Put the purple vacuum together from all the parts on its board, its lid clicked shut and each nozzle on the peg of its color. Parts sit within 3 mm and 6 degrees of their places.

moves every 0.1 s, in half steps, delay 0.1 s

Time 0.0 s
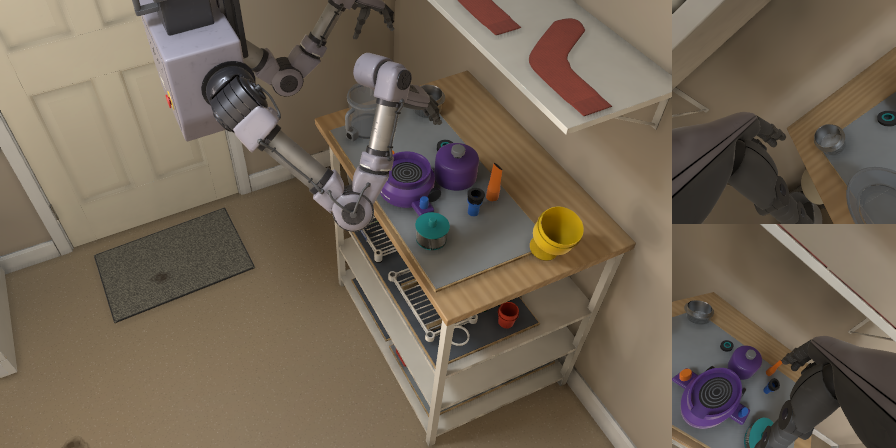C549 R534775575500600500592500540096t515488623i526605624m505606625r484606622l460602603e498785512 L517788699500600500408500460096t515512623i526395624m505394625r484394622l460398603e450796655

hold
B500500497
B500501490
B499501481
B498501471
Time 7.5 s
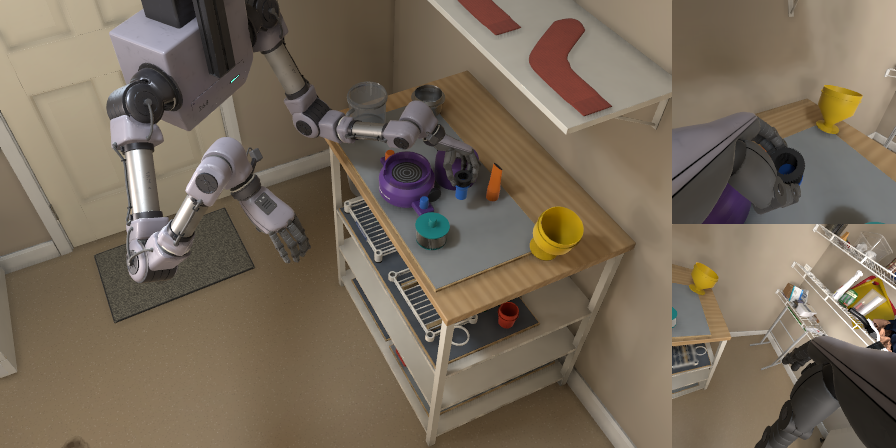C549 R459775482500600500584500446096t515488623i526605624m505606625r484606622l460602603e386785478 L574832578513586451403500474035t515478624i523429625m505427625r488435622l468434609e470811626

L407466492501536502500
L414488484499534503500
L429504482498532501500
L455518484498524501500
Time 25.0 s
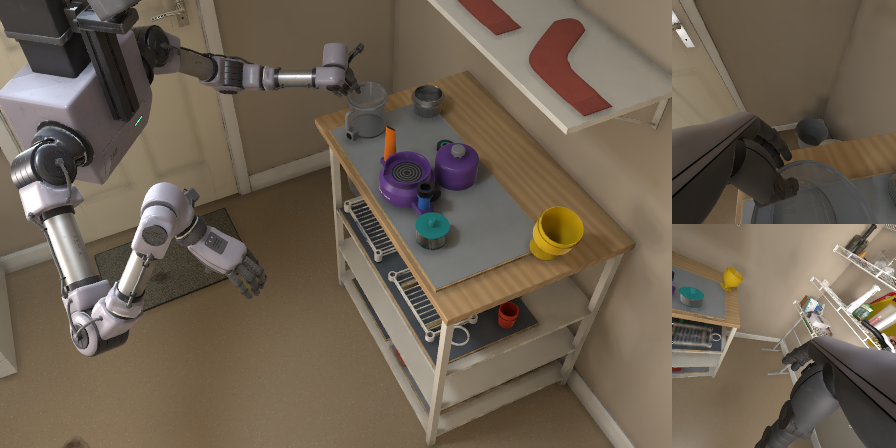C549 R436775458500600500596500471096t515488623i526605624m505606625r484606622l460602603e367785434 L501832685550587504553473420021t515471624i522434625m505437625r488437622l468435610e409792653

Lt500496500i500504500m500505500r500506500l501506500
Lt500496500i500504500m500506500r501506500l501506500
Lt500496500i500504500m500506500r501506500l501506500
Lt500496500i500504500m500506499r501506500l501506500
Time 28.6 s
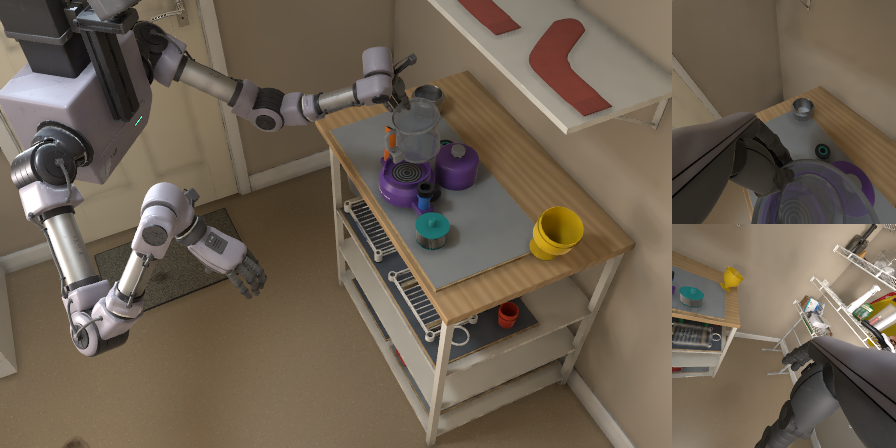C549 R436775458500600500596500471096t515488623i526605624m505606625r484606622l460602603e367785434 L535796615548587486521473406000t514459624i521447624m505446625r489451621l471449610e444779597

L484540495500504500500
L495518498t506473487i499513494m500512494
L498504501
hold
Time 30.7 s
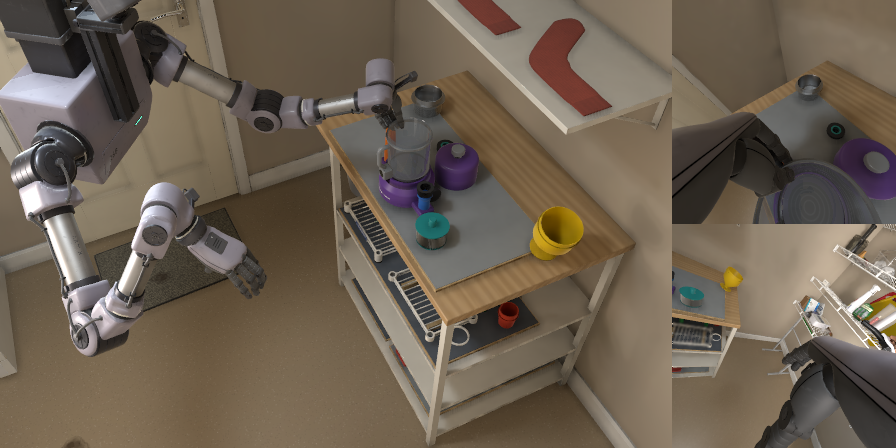C549 R436775458500600500596500471096t515488623i526605624m505606625r484606622l460602603e367785434 L532810614536590477523468408000t515459624i521447624m505446625r489451621l471449610e442782599

L502518499
L502512499m500512493
L502506499
hold
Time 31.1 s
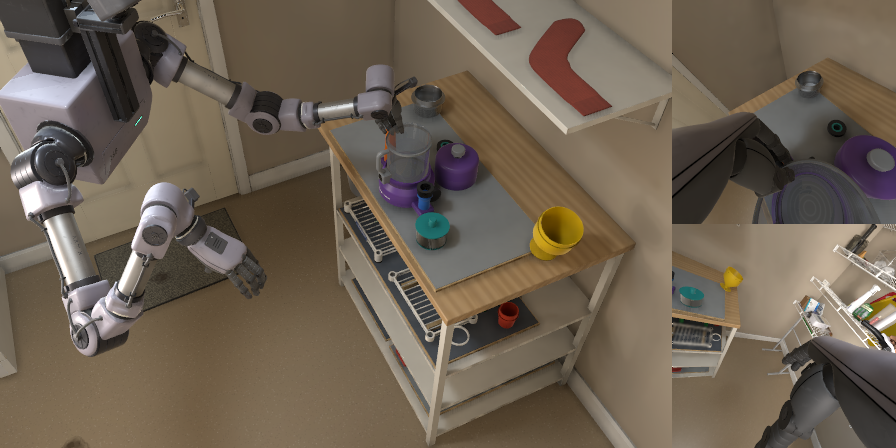C549 R436775458500600500596500471096t515488623i526605624m505606625r484606622l460602603e367785434 L532814613536590477523468408000t515459624i521447624m505446625r489451621l471449610e442783599

hold
L500498500500500500500t504480491i499510496m500509495r500502499
Lt501493498i500503499m500503499r500501500
Lt500501500i500499500m500499500r500499500
L500496500l500499500
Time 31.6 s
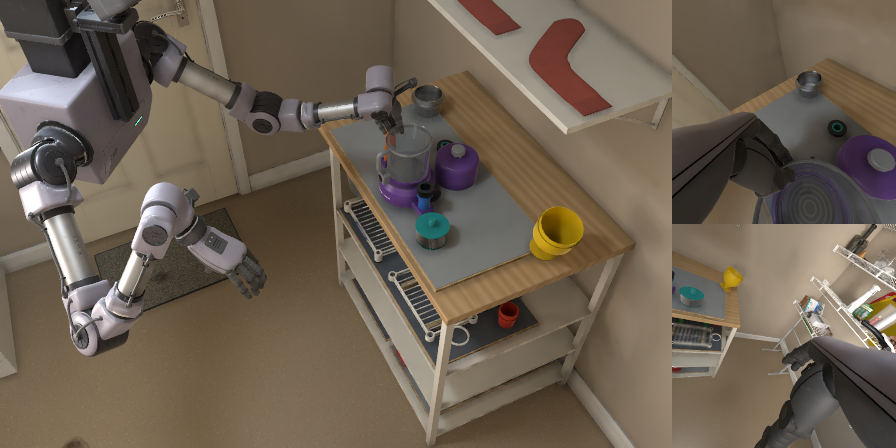C549 R436775458500600500596500471096t515488623i526605624m505606625r484606622l460602603e367785434 L532814613536590477523468408000t515460624i521446625m505446625r489451621l471449610e441783598

L500482500m500499500r500499500l500498500
L502466499t500500499i500499500m500499500r500499500
L500444496503502501500t500502500i500498500m500497500r500497500l499496500
L499428485505504502500t501506500i501494500m500493500r499494500l499496500
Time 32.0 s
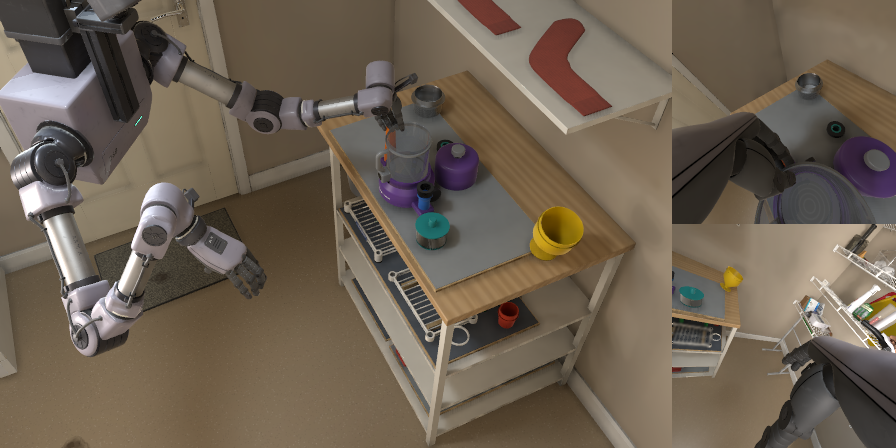C549 R435775458500600500596500471096t515488623i526605624m505606625r484606622l460602603e367785434 L532809613536590477523468408006t514464624i521443625m505444625r489449622l471447610e442782598

L494432456512512503500t501509500i501489500m500492500r499485500l497488500
L490450429521518503500t500511500i501488500m500489500r498483500l497484500
L485460416526522503500r499488500
L485462418527522505500
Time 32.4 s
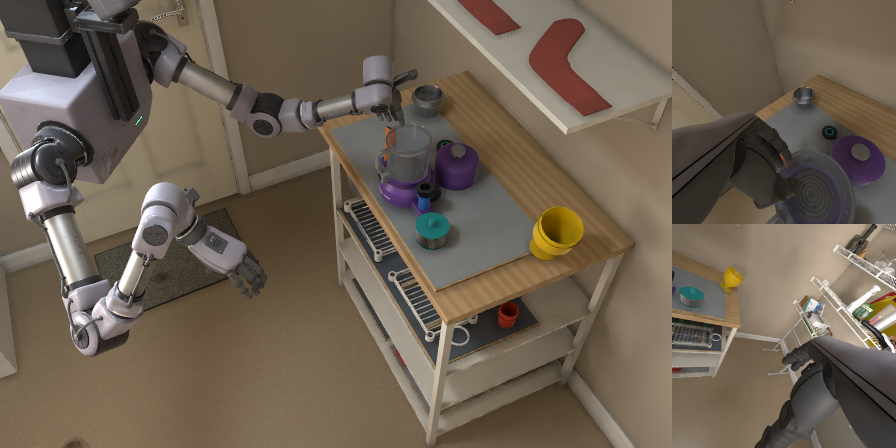C549 R436775458500600500596500471096t515488623i526605624m505606625r484606622l460602603e367785434 L531795603533593485514479403026t515474624i522432625m505433625r487433621l468433610e444779590

L480470423525516506500r500498500
L475484426524508504500
L479494439519504502500
L486500458512500501500
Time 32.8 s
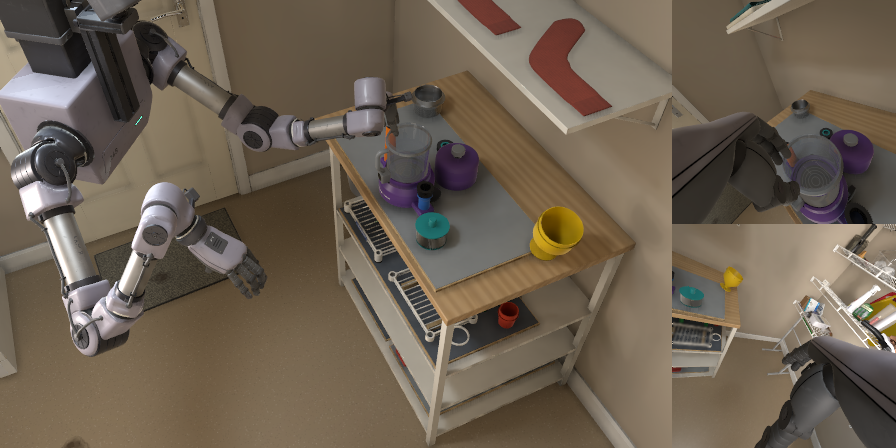C549 R436775458500600500596500471096t515488623i526605624m505606625r484606622l460602603e367785434 L526790588529596498504496400031t515476624i523430625m505430625r487430621l467429610e440777575

L494500483
L497500495
hold
hold
B503501499
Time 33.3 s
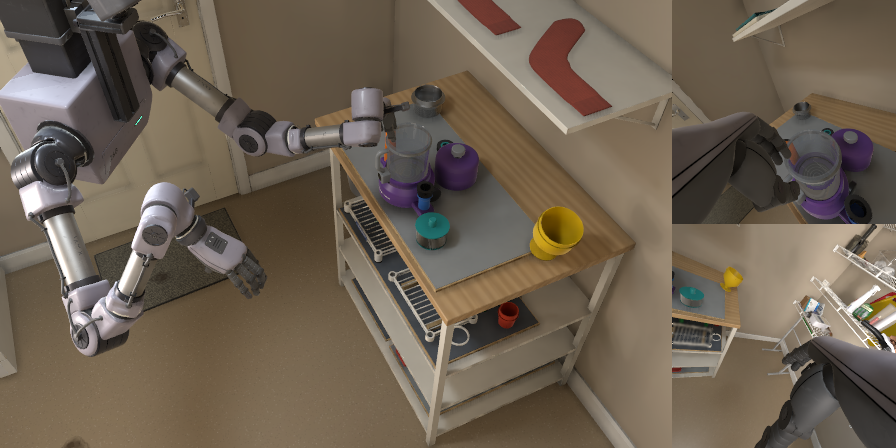C549 R436775458500600500596500471096t515488623i526605624m505606625r484606622l460602603e367785434 L524790583529596503504502400031t515476624i523430625m505430625r487430621l467429610e438777571

B509504495
B518507489
B529511483
B538514478
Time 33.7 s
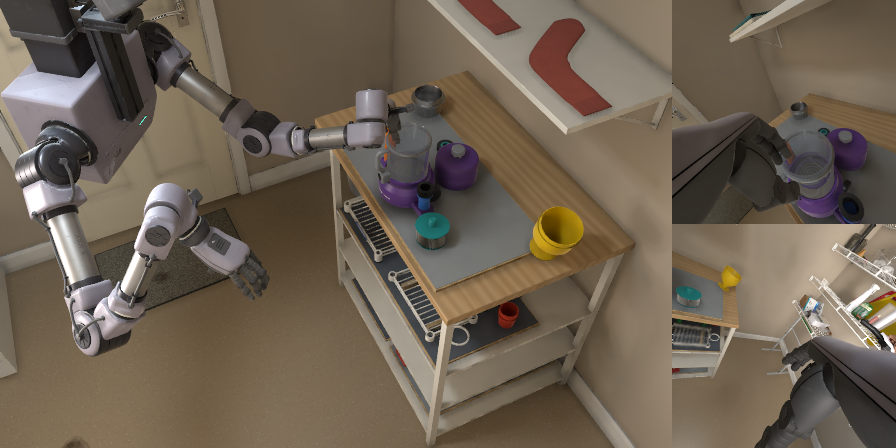C549 R438775457500600500595500470096t515488623i526605624m505606625r484606622l460602603e369785434 L529790581529596502503501400031t515476624i523430625m505430625r487430621l467429610e443777570

B545516473
B551518470
B557520467
B560521465
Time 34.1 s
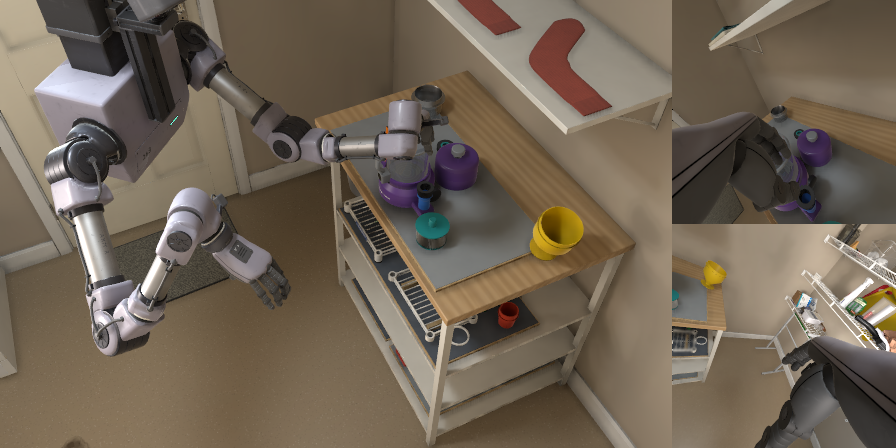C549 R450775451500600500593500463096t515488623i526605624m505606625r484606622l460602603e380785433 L551790567529596500495501400031t515476624i523430625m505430625r487430621l467429610e464777563

B562522464
B562522464
B563522463
B559520465
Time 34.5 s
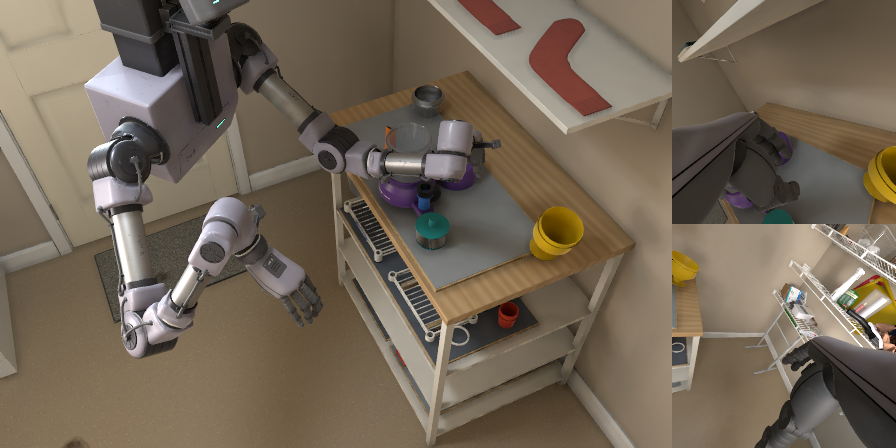C549 R467775441500600500588500453096t515488623i526605624m505606625r484606622l460602603e396785431 L580790546529596497484502401031t515476624i523430625m505430625r487430621l467429610e493777551

B556519467
B550517471
B542515475
B534513479
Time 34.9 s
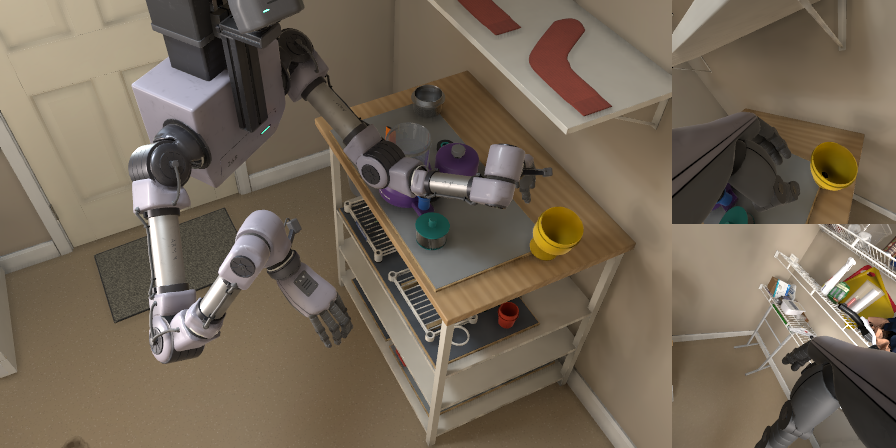C549 R482775430500600500583500444096t515488623i526605624m505606625r484606622l460602603e409785428 L604790523528596494474502403031t515476624i523430625m505430625r487430621l467429610e518777537

B526510485
B515506491
B506502496
hold
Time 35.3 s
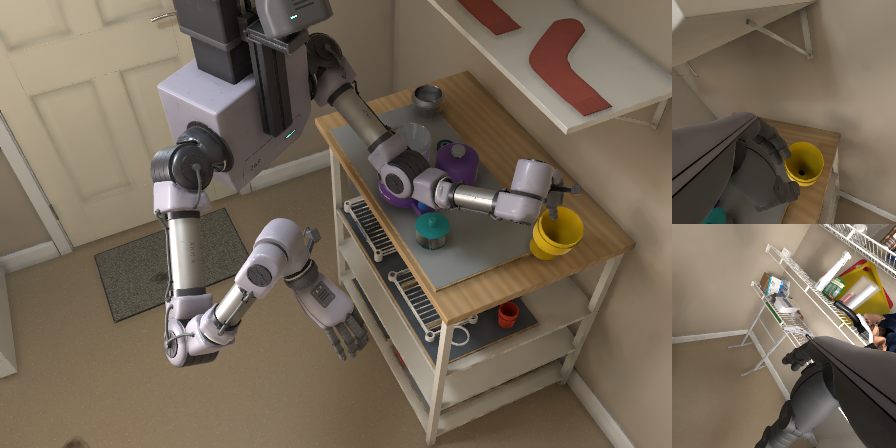C549 R489774425500600500580500440096t515488623i526605624m505606625r484606622l460602603e416785425 L615790511528596492469501405031t515476624i523430625m505430625r487430621l467429610e530777529

hold
hold
hold
hold
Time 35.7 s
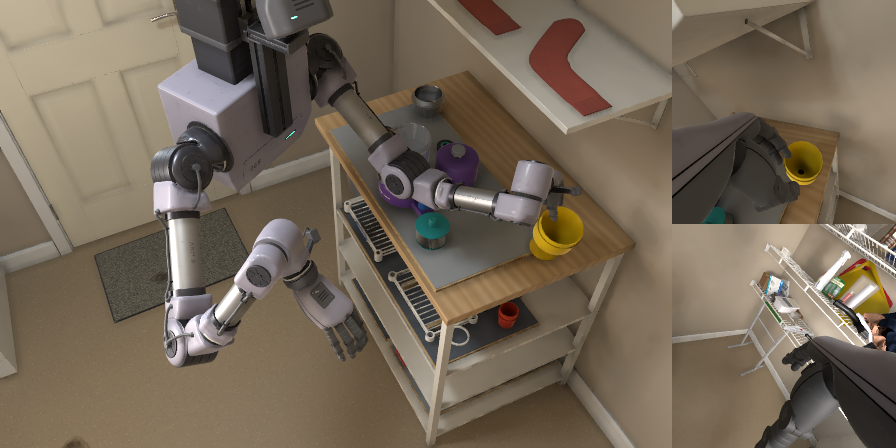C549 R488775425500600500580500440096t515488623i526605624m505606625r484606622l460602603e415785425 L615790511528596492469501405031t515476624i523430625m505430625r487430621l467429610e530777529

Lt500504501i500495502m500498500r500501500
Lt500514502i502483503m500489502r501511495l501506498
Lt500526501i502476501m500476502r502528475l505524488
Lt500530498i503472497m500470500r502527458l506533469
Lt500522497m500475498r500516455l504523459
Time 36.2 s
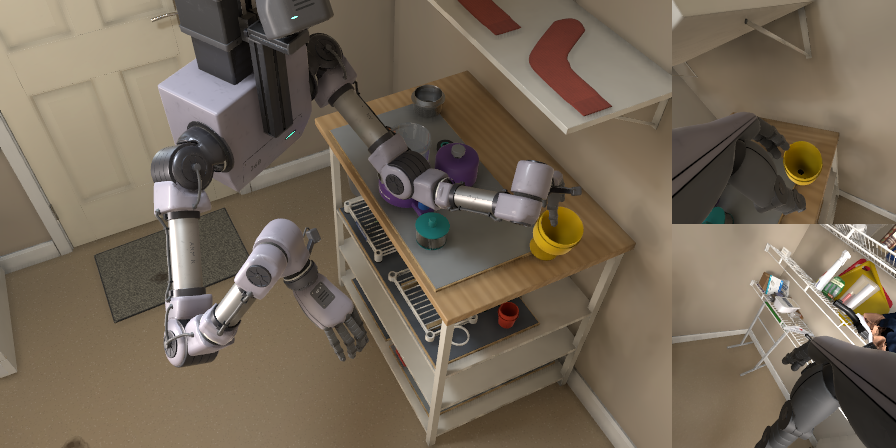C549 R488775424500600500580500440096t515488623i526605624m505606625r484606622l460602603e416785425 L615790511528596492469501405059t515490626i524414628m505418627r488445613l469439606e530777529

Lr500503472l501509467
Li500497499m500495499r500501490
Lr500500496l500501494
L503500501t501499500i499505501m500502500l500499496
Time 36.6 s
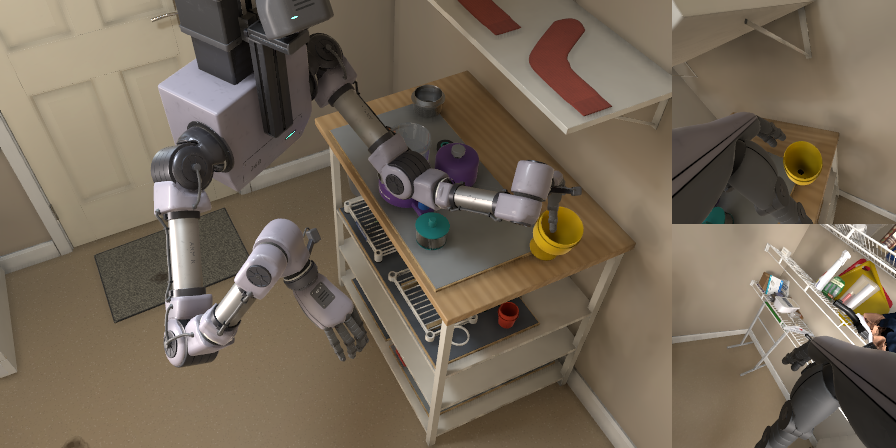C549 R488775424500600500580500440096t515488623i526605624m505606625r484606622l460602603e416785425 L615790511528596492469501405096t515512623i526395624m505394626r489460569l473463564e530777529

L514502511504498500500t500495501i499509501m500505500
L528508522508496498500t500492501i499511501m500508500
L539524539513498498500t500490501i499511500m500510500
L543542552517502498500t500490500i499510500m500511500
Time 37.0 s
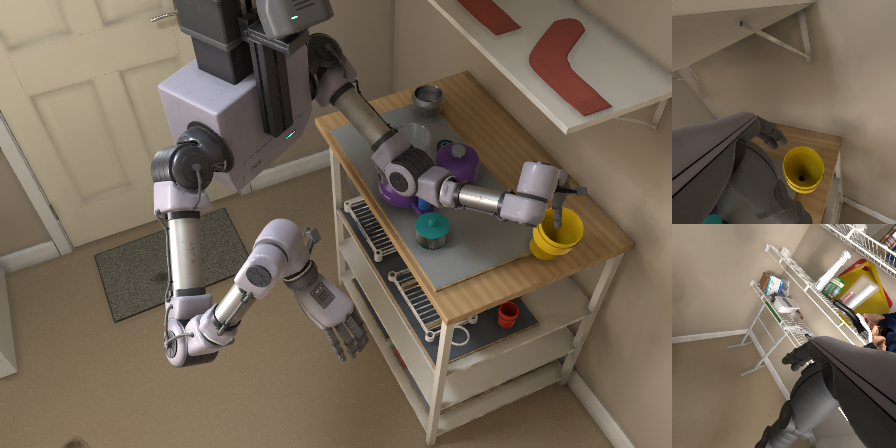C549 R488775424500600500580500440096t515488623i526605624m505606625r484606622l460602603e416785425 L619791514529596497471505405087t515505624i525406625m505400625r489460567l473462560e532776530

L541558560519506497500t500490500i499510500m500511500
L534566561519512497500t500490500i499510500m500511500
L534572561521516497500t500489500i499511500m500510500
L538574564521516497500t500488500i499511500m500511500
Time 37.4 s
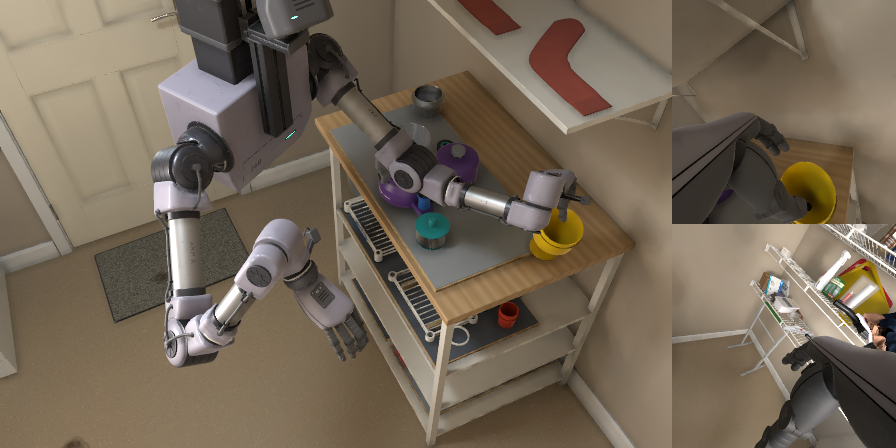C549 R488775424500600500580500440096t515488623i526605624m505606625r484606622l460602603e416785425 L628804528530595509465519408061t515493624i524419625m505415625r489460567l473462560e535780538

L542562555518516496500t500489500i500505500m500511500
L545552547516516497500t500492500i500503500m500505500
L536538533512514497500t500497500m500504500
L528524522508510498500t500501500m500501500
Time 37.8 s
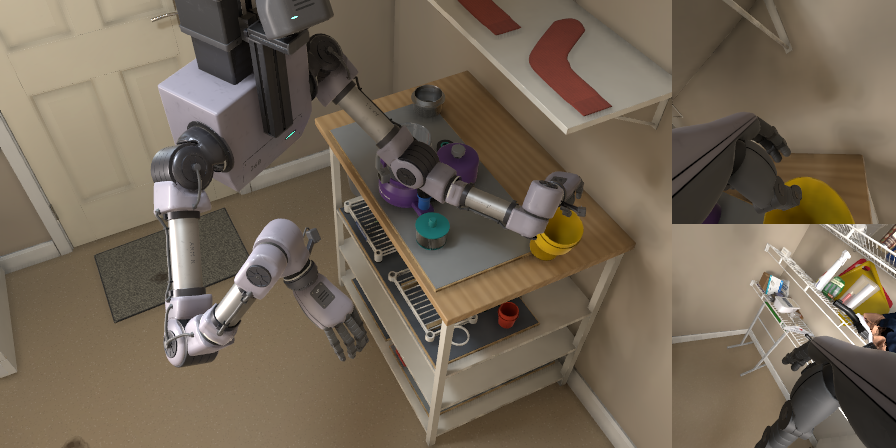C549 R488775424500600500580500440096t515488623i526605624m505606625r484606622l460602603e416785425 L636816538533593517456531416040t515481624i523426625m505425626r489460567l473462560e537785546

L516512510t500497499i500503499m500504499r500500499l500500499
Lt500499500i500501500m500501500l500501500
Lt500498500i500501500m500501500
Lt500494499i500502500m500503499r500499498l500500499
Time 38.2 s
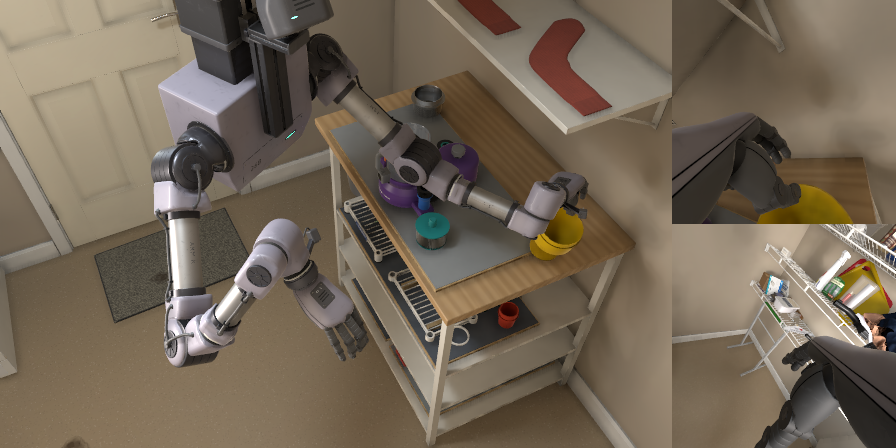C549 R488775424500600500580500440096t515488623i526605624m505606625r484606622l460602603e416785425 L640819541535592519453535419036t515479624i523428625m505428625r489460566l473463559e538785548

Lt500499500i500499500m500499500r500499500l500499500
Lt500501500m500499500r500500501
L497500499
hold
hold
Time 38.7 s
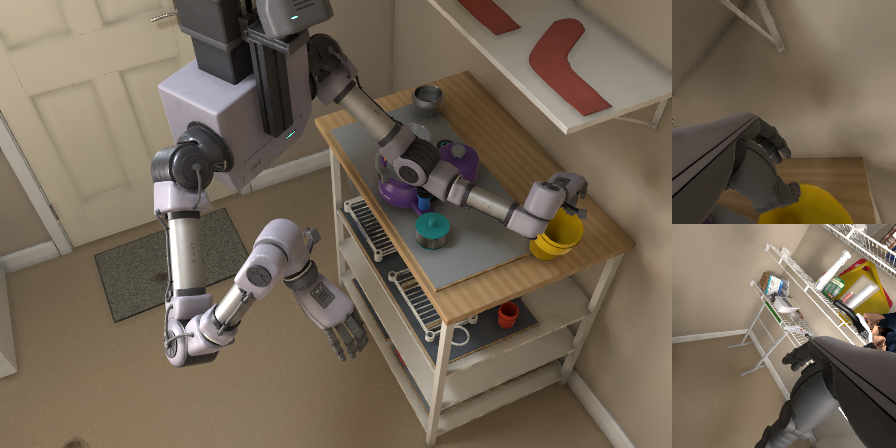C549 R488775424500600500580500440096t515488623i526605624m505606625r484606622l460602603e416785425 L640819541535592519453534419035t515478624i523428625m505428625r489460566l473462560e538785548

hold
L498520505t500499500i500501500m500501500
L494540510t500496500i500504500m500504500
L493546512i500504500
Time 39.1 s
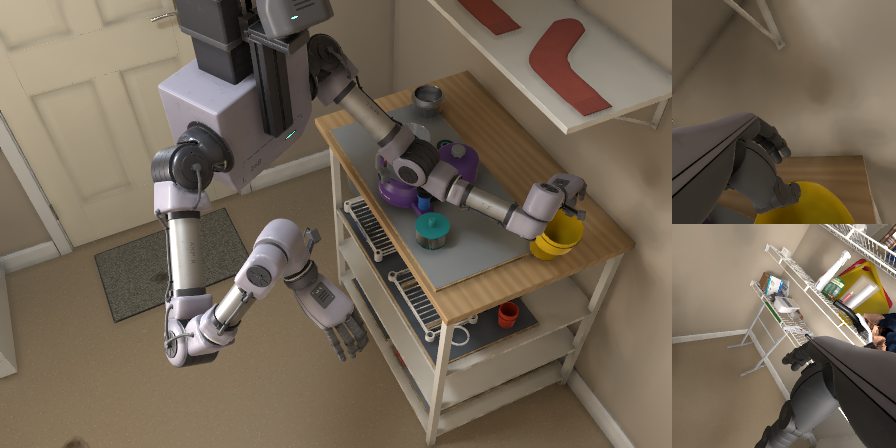C549 R488775424500600500580500440096t515488623i526605624m505606625r484606622l460602603e416785425 L640821541535592519453534419035t515478624i523428625m505428625r489460566l473462560e538785548

L496538511t500496500i500504500m500504500
L498522505t500497500i500504500m500504500
L499508503t500497500i500504500m500504500
Lt500497500i500504500m500505500
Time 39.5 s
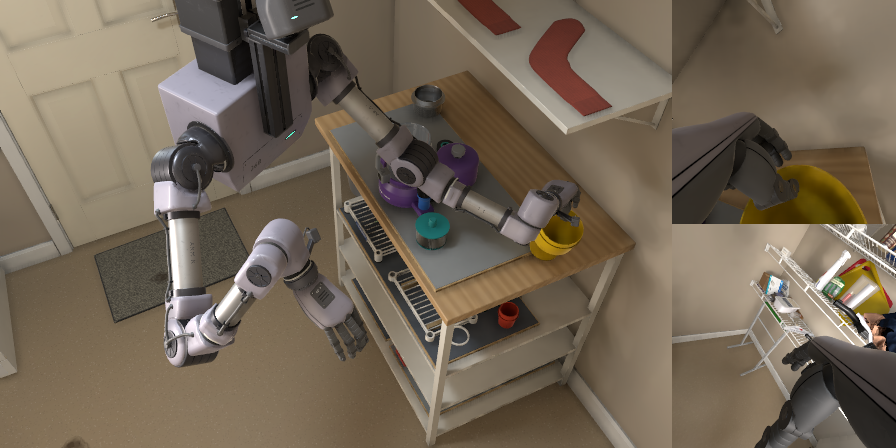C549 R488775425500600500580500440096t515488623i526605624m505606625r484606622l460602603e416785425 L639829544535592519453535419025t515473624i522434625m505434625r489460566l473462560e537787550

L500500500t500497500i500505500m500505500
Lt500497500i500505500m500505500
Lt500497500i500505500m500505500
Lt500497500i500505500m500505500
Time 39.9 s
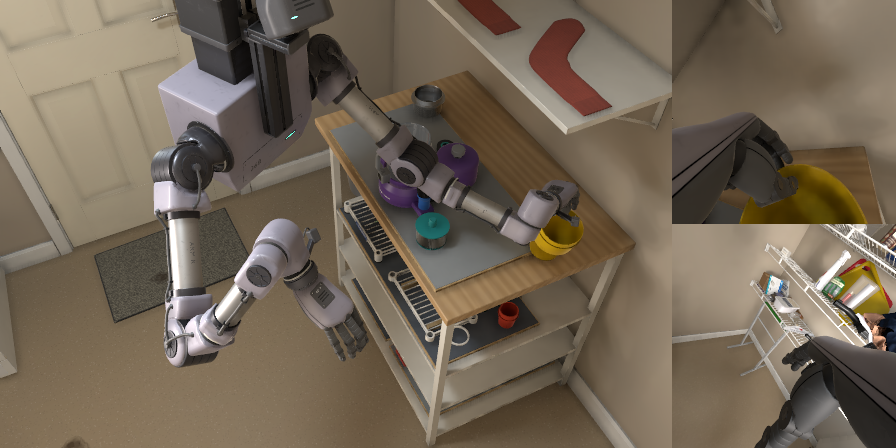C549 R488775424500600500580500440096t515488623i526605624m505606625r484606622l460602603e416785425 L639829544535592519453534419015t515470624i522439625m505440625r489460566l473462560e537788550

Lt500496500i500505500m500505500
Lt500496500i500505500m500505500
Lt500496500i500505500m500505500
Lt500496500i500505500m500500499
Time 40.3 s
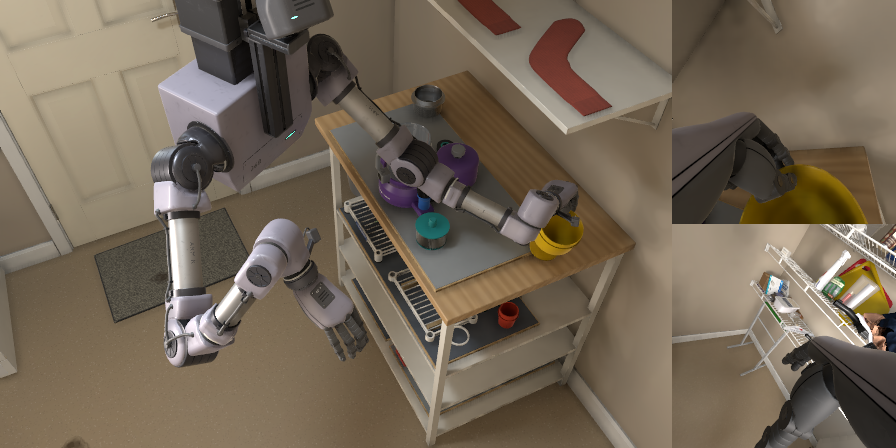C549 R488775424500600500580500440096t515488623i526605624m505606625r484606622l460602603e416785425 L639829544535592519453534419006t515466624i521445625m505445625r489460566l473462560e537788550

Lt500496500m500499500
Lt500499500i500501500m500501500
Lt501491497i500506497m500506498r500500499l500500499
L500498500t502481492i499512495m500511495r500500497l500500497
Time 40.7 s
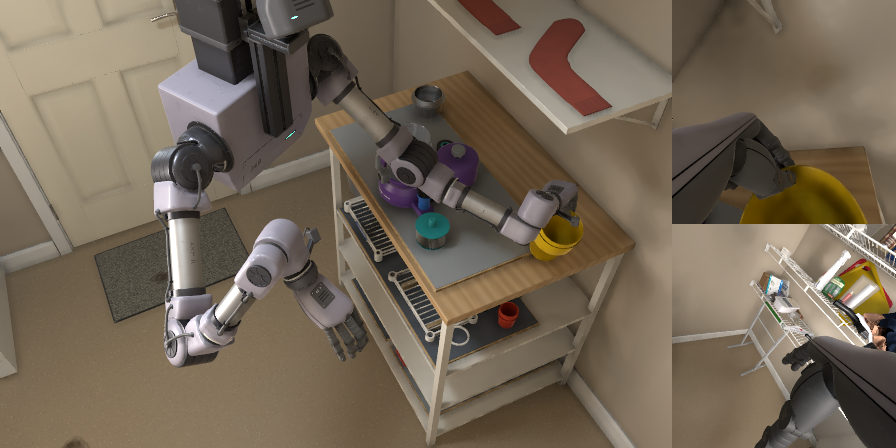C549 R488775424500600500580500440096t515488623i526605624m505606625r484606622l460602603e416785425 L639829544535592519453534419002t515463624i521447626m505446625r489460566l473462560e537788550

L499484498t503474488i499515493m500513493
L499466494499502498500m500511494r500500497l500500498
L498452474496506497500t503481492i499511495m500507496r500500497l500500498
L495448453493512499500t503482493m500507497r500500497l500500498
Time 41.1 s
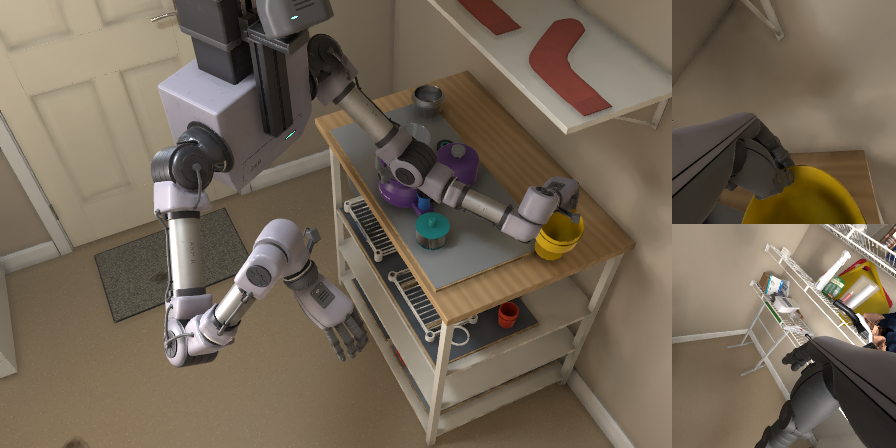C549 R488775425500600500580500440096t515488623i526605624m505606625r484606622l460602603e416785425 L638824543536592518452534419000t514461623i521449625m505449624r489460563l473462557e536788550

L493446432488518497500t504481492m500508496r500500497l500500498
L491448422485520496500t504478491i499512495m500509496r500499497l500500498
L487448419485520496500t505475489i499514494m500510494l500499498
L486444422486518498500t505474488m500511494r500499498l500499498
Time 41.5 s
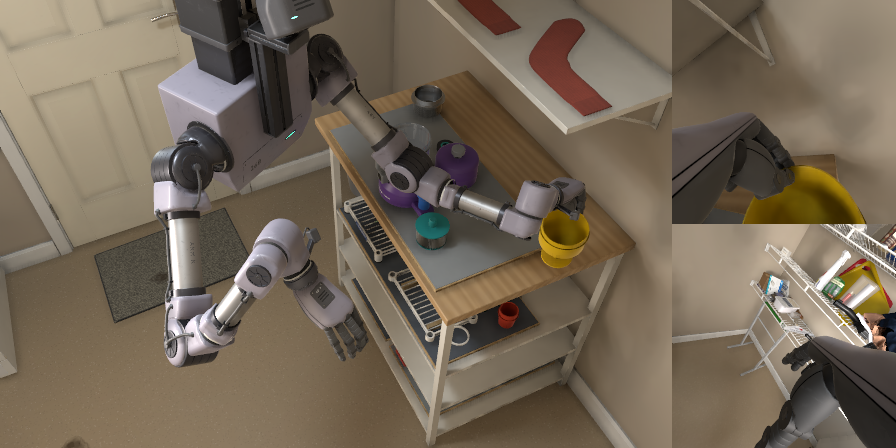C549 R488775424500600500580500440096t515488623i526605624m505606625r484606622l460602603e416785425 L637813527539592505442528423000t514461624i521449625m505449625r488459559l473462554e533789546

L485440425486518498500i499515493r500499498l500499498
L485438425485518496500l500499498
L487446433485516496500
L488452439488514497500r500499499l500499499
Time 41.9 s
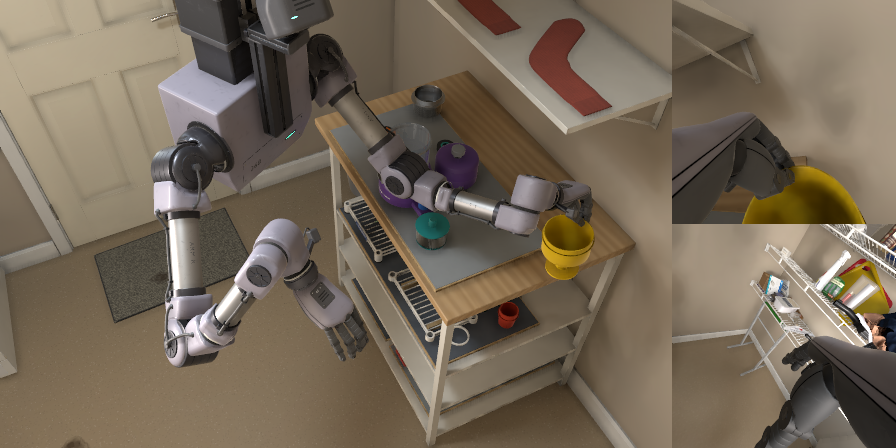C549 R488775424500600500580500440096t515488623i526605624m505606625r484606622l460602603e416785425 L634802512540591491434522428000t514461624i521450625m505449625r488458557l472461552e530786539

L492468453490510498500
L495484467493506499500
L498494483
hold
